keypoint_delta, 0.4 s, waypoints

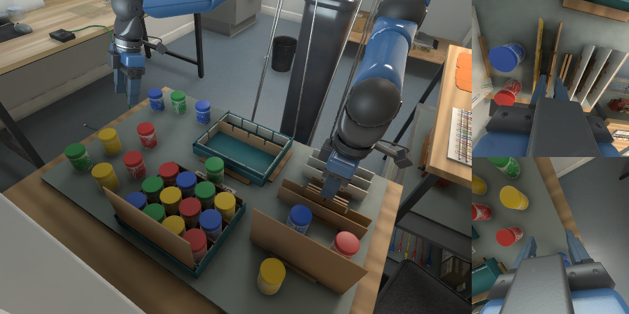R -287 433 637, -21 96 -20, -68 0 73, 62. L 220 462 349, -1 100 0, 53 0 85, 19. Base. Camera 546, 3 73 69, 100 -4 0

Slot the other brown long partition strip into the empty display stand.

R500500500 L498541501493500482513500515 B500500500
